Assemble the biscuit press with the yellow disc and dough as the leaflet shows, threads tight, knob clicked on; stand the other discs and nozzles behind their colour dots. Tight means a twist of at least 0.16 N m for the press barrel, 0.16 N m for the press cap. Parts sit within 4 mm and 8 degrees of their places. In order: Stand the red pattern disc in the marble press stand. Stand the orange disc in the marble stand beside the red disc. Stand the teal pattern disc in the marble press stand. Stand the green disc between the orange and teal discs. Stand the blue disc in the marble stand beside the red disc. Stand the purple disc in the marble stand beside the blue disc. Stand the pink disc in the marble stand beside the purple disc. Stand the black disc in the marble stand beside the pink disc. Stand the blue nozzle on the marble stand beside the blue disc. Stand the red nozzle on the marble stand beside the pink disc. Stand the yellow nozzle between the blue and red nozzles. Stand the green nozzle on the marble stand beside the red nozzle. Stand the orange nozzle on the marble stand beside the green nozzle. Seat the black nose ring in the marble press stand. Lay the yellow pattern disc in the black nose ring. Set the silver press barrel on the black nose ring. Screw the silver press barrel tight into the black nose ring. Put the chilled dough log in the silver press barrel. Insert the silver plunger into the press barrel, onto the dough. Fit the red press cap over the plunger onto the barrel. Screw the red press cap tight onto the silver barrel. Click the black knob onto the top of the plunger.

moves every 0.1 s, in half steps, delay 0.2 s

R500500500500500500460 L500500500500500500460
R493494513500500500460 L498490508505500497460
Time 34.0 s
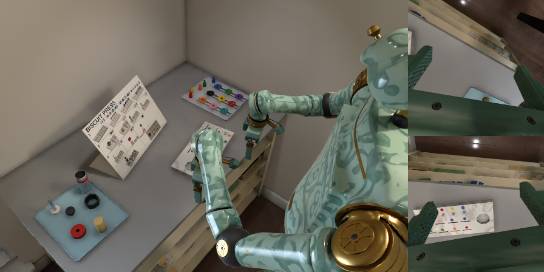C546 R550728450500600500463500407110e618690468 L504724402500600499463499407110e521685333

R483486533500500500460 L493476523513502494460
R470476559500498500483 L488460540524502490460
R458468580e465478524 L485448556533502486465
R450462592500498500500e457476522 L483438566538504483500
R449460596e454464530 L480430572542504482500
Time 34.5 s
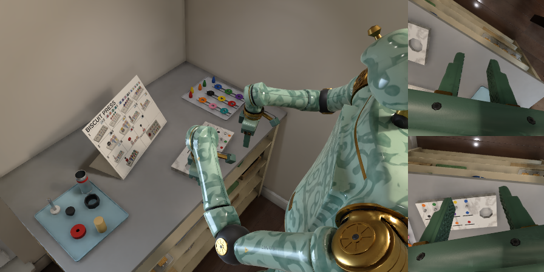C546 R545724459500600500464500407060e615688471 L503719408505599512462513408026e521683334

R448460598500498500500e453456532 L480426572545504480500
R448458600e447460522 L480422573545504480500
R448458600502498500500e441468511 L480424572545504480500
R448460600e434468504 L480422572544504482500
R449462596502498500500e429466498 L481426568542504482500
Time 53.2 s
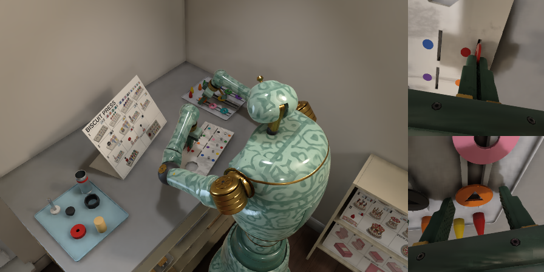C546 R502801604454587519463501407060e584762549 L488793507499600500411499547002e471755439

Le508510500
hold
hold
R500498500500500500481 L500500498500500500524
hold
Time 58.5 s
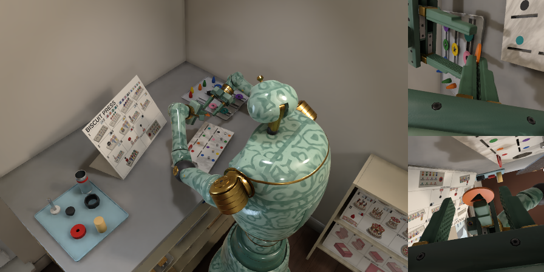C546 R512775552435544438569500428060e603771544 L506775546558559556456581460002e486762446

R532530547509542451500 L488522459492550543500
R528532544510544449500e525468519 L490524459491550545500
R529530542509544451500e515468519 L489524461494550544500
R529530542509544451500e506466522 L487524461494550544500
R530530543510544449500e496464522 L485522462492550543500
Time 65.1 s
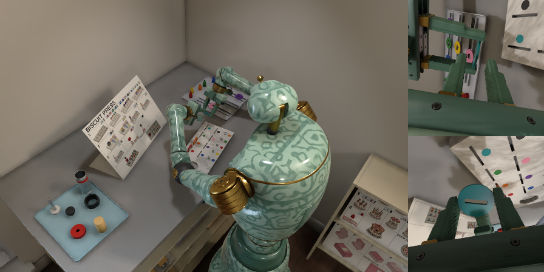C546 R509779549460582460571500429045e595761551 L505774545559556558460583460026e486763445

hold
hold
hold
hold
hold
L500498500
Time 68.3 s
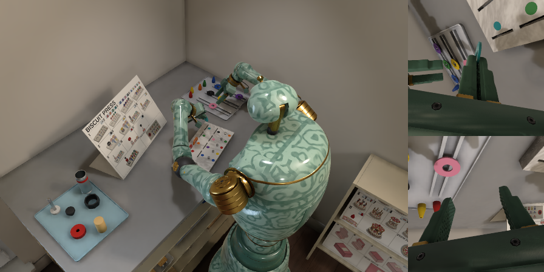C546 R524781583446584501493497400060e615759551 L506780545549573547418558497002e486758449

R550530599501584496500 L506520501514538545500
R551530595499580496500 L506520501514534543500
R550530591499578496500 L506518503513532539500
R541524573501564496500 L504514501510524531500
R529516548503544496500 L504508501506516520500
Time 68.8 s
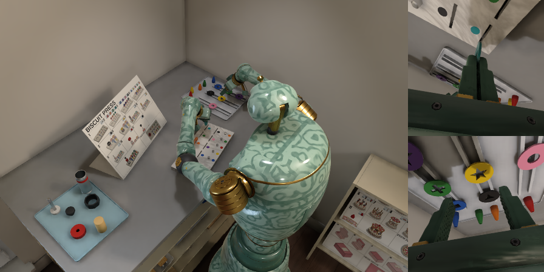C546 R536788607461586534432498426060e616759550 L508785545534584543407522530002e488757451

R516508523503524496500 L502504498502508511500
R505502507500510498500
hold
hold
R494510511500516500500 L502508500502502500500
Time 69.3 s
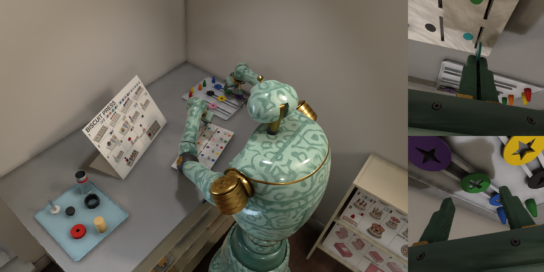C546 R544793621480586546408500460060e610760551 L509788546523587543411501546002e489757451

R490524520500528500500 L502518500
R490536518502526500500 L500520500
R494540511502516500500 L500514500
R499526504 L500508498
R500510500 L500508500
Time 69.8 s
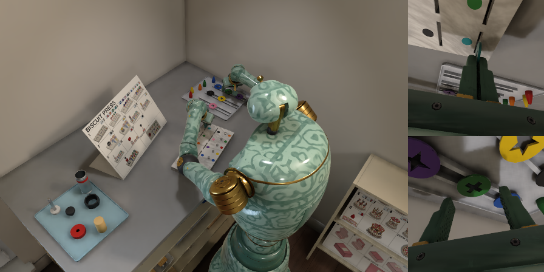C546 R542798624487587548403500475060e604761551 L509791546524587544412500547002e489758451

L502510498
L505512497
L503522496
L500532498
L500534498
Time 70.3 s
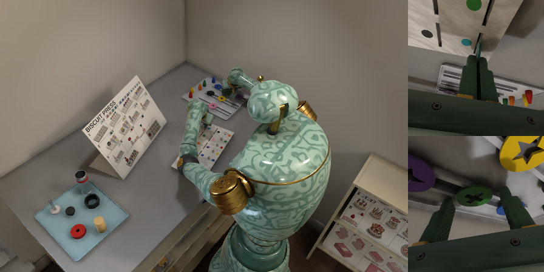C546 R542801625488586549403500477060e602762550 L509791546523586545412499547002e489759450

hold
hold
hold
R500500500500500500481 L502500500498500500524
R500496500 L500496500
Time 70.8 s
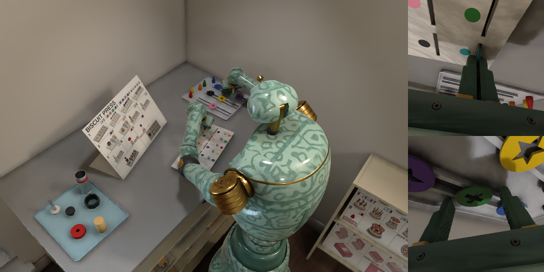C546 R542801625488586549403500477060e602762550 L509795545523587544412500547002e490760450

R496472497500498500500 L500478500500500498500
R487446491502492502500 L498460498501498496500
R454438473504470511496 L495450495495486485500
R423448455504448519500 L493450493490474469500
R411456442506436522500 L491458492486464459500
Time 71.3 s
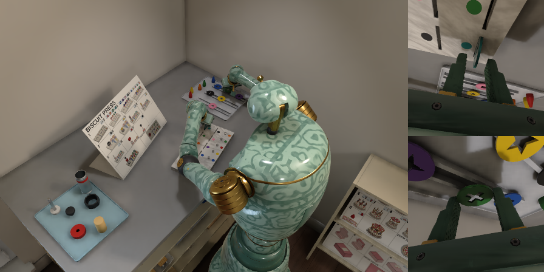C546 R541797625488586549403500476045e603761551 L509793546524587543412501547026e489758451

R413458436506432523500 L489468492484462454500
R420458430505430525500 L489472492484460454500
R427458425507430526500 L488472489485460452500
R436458418507430526500 L487472491485460452500
R443456414505430525500e497510495 L489470492484460454500
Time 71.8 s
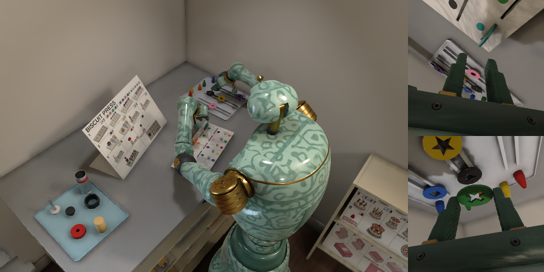C546 R522785611452579538427487433045e606761551 L507782544539581543408534520026e486756450

R454456410505430525500e491512494 L487470493484460454500
R465458406506432523500 L487472493484460454500
R476458404506432523500 L487472493486464457500
R485458397505430525500 L489474494487466461500
R494458395505430525500 L491480496490474469500e500516488
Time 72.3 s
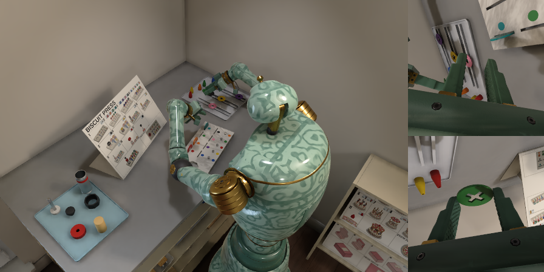C546 R507773587422562498489483402045e606764549 L503774542554567551434572477026e482760445

R502458393505430525500 L494488497494482478500
R513462389506430523500 L498492500498492489500
R520476394506434522500
R517522422505452517500 L500498498500500500500
R511568455502472511500e492538470
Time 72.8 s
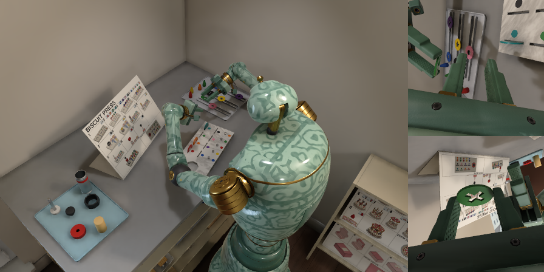C546 R506763562424548456546492412045e603764549 L501770541558557558459582460026e482763442

R506580481499488504500 L502500500
R503562493 L502500500
R502536498
R500512500
hold
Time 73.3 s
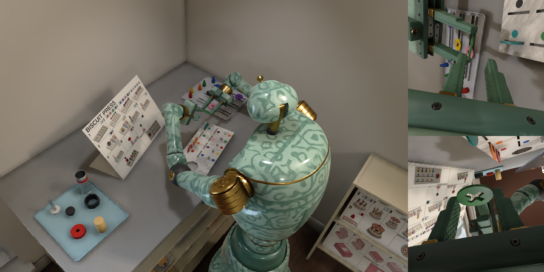C546 R509775548436541436571500429045e601771544 L501770541558557558460582460026e482763442

R500498498
L502500500
L511508508
L521518518
L528526526
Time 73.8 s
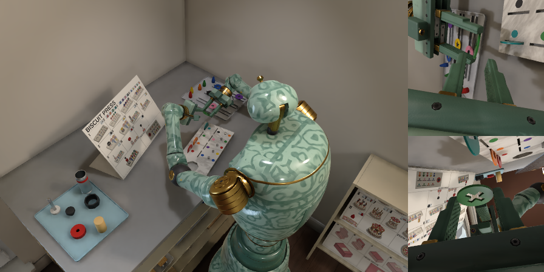C546 R509777548436542436570500429045e602772543 L501770541558557558460582460026e482763442

L529526528498500500500
L526524525
L521516518500498502500
L512510511
hold
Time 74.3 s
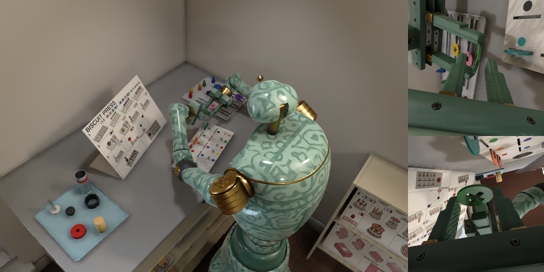C546 R509777548436542436570500429045e602772543 L508776548558558557460582459026e487762447

hold
hold
L500500498500500500474
hold
hold
hold
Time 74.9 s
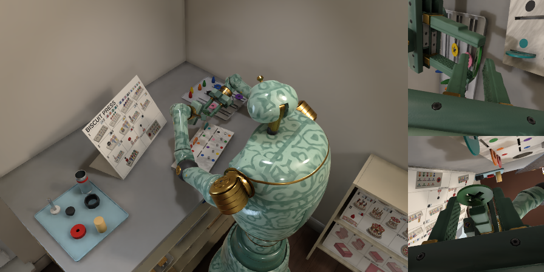C546 R509777548436542436570500429045e602772543 L509777549558558558459581459005e489762448

hold
hold
R500500498500500500515
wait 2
R500498500
R511492508 L492490490500504502500
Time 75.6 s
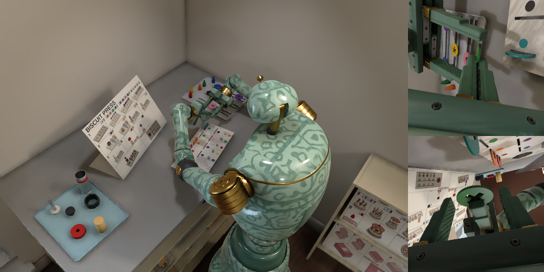C546 R509777548436542436570500429060e602772543 L509777549558558558459582459002e489762448

R526484523502498498500 L477476473501508506500
R541484530514496490500 L475476463502520521500
R546494525528492479500 L486492465505540538500
R548506517541490469500 L495504471505552550500
R543514510545488466500 L499510473504556554500
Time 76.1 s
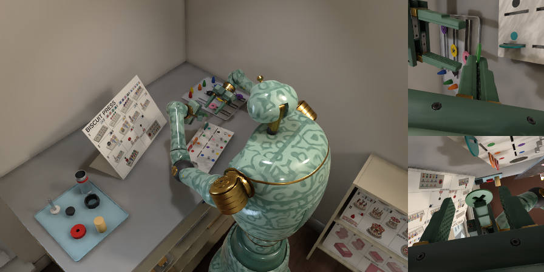C546 R515774553439549438572501430060e604768546 L505774543557563553447577465002e485761446

R541516508546486464500 L499510475503558556500
R540514506546486464500e502462523 L496510477505558556500
R541512508546486464500e498464520 L494508477505556556500
R541512508546486464500 L494508477505556556500
R539510510545488466500 L494516478504554554500
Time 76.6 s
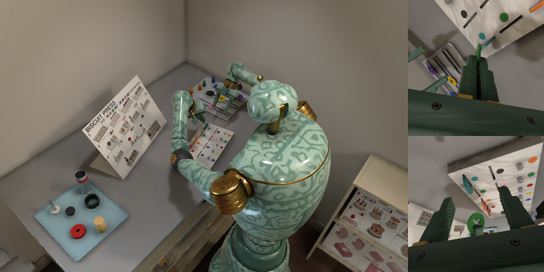C546 R526778556466585460580504440060e608757553 L504777537541586530409541507002e483751451

R539510510545488468500 L493530482503550549500
R533506508538488471500 L494542487503538537500
R525502507529492477500 L499550494502520519500
R516502503519496485500 L500544498
hold
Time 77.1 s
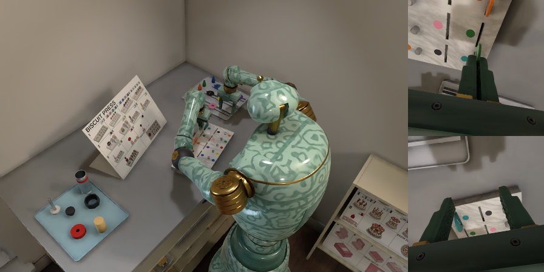C546 R535781558496600495587501451060e607748558 L502784533513597521412502547002e484750453

L500504500
hold
L500500498
hold
R500498500 L500500498
L500508498502498500500
L500516498
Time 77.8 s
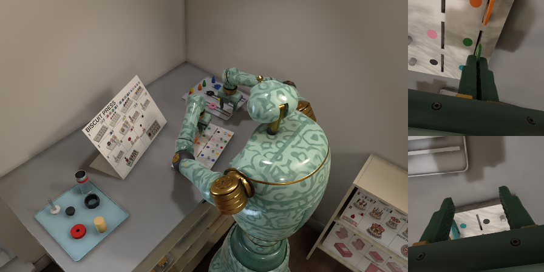C546 R537781559500600500587500451060e607746558 L502788533513597521412501547002e485753451

L500518498
L500514500
L498510500
hold
L502502498
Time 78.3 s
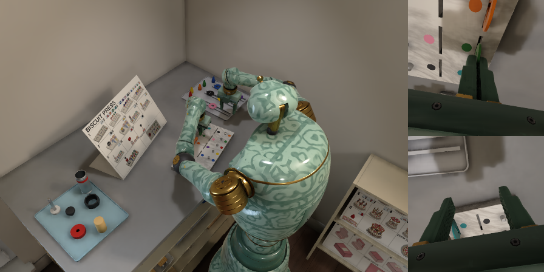C546 R537781559500600500587500451060e607746558 L502792532512597522412501547002e485755450

L505502497
L502512498
L500520500
L500514500
hold
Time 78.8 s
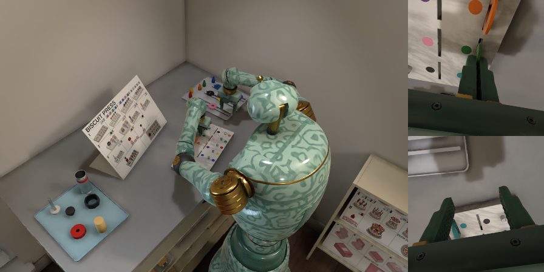C546 R537781559500600500587500451060e607746558 L502794532512597522411500547002e485756450

hold
L500500500500500502524
hold
hold
hold
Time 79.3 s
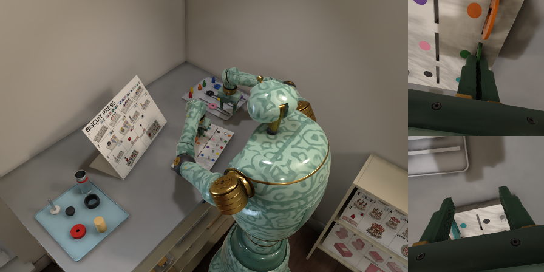C546 R537781559500600500587500451060e607746558 L502796532512597522412500547017e486757450

R503500515502510502500 L500488498
R508500544503530507500 L500470498500498498500
R514500574506552513500e528508493 L502452498498492491500
R516500595507570518500 L508444500494482478500
R513500602508580520500 L511444498492474466500
